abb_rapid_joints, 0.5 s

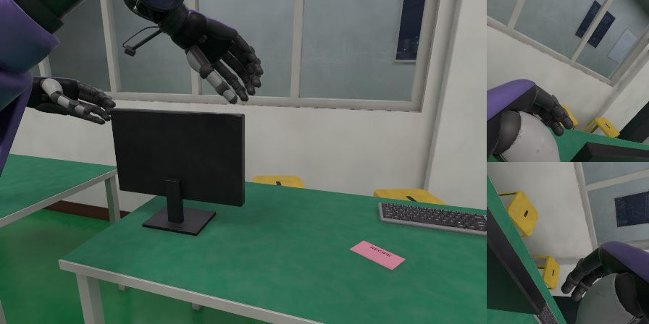R joints -26 136 45 116 -108 86 -129, 732 -524 1187, -2 -64 -77, 100 -6 2, 75, tips 26 31 218, 37 132 220, 7 133 219, -22 133 213, -48 137 191. L joints 55 32 -40 124 48 -59 95, 722 -21 1129, 2 -92 -39, -100 -2 0, 90, tips 26 -24 218, 37 -140 219, 7 -140 219, -22 -142 213, -48 -145 191. Torso joints 377. Camera -140 -836 1264, 91 31 -29, 32 -95 0
T_ROB_R: MoveAbsJ [-26.5,136.0,45.0,116.4,-107.9,85.6,-129.4], vmax, fine, tool0;
T_ROB_R: g_MoveTo 75.5;
T_ROB_R: Set_thumb [26.0,30.9,217.7];
T_ROB_R: Set_index [36.8,132.3,219.6];
T_ROB_R: Set_middle [6.8,133.0,219.1];
T_ROB_R: Set_ring [-21.8,133.0,213.2];
T_ROB_R: Set_little [-47.9,136.7,191.1];
T_ROB_L: MoveAbsJ [55.4,32.3,-40.1,124.2,48.0,-58.9,95.2], vmax, fine, tool0;
T_ROB_L: g_MoveTo 89.5;
T_ROB_L: Set_thumb [26.4,-24.1,217.7];
T_ROB_L: Set_index [36.5,-139.7,219.4];
T_ROB_L: Set_middle [7.2,-140.1,219.0];
T_ROB_L: Set_ring [-21.7,-141.5,212.7];
T_ROB_L: Set_little [-48.0,-144.8,191.1];
Set_torso [376.9];

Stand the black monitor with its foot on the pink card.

T_ROB_R: MoveAbsJ [-32.7,140.4,53.0,116.6,-109.0,91.6,-130.4], vmax, fine, tool0;
T_ROB_R: g_MoveTo 75.7;
T_ROB_R: Set_thumb [26.3,31.4,217.3];
T_ROB_R: Set_index [36.8,132.6,219.7];
T_ROB_R: Set_ring [-21.8,133.2,213.2];
T_ROB_R: Set_little [-48.2,136.7,191.4];
T_ROB_L: MoveAbsJ [55.4,32.3,-40.1,124.1,48.1,-58.8,95.1], vmax, fine, tool0;
T_ROB_L: g_MoveTo 89.3;
T_ROB_L: Set_thumb [26.7,-24.2,217.7];
T_ROB_L: Set_index [36.5,-139.5,219.5];
T_ROB_L: Set_middle [7.2,-140.6,219.3];
T_ROB_L: Set_ring [-21.7,-141.3,212.7];
T_ROB_L: Set_little [-48.0,-144.6,191.2];
